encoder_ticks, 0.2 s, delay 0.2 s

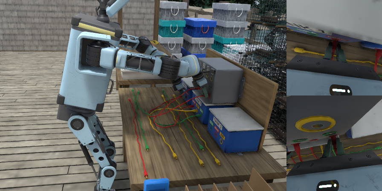R joints 97 16 -94 69 -119 67 -120, 648 -93 204, 46 -1 -89, 0 -100 1, 14. L joints 94 28 -119 68 -117 38 -116, 625 241 54, 46 1 -89, 1 -100 0, 14. Torso joints 484. Base. Camera 72 -1358 738, 14 91 -38, 99 -14 3
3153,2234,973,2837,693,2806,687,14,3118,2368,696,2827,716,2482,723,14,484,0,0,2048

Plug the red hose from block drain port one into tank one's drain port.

3145,2204,977,2757,691,2769,647,0,3101,2335,707,2742,756,2455,664,0,485,0,0,2048
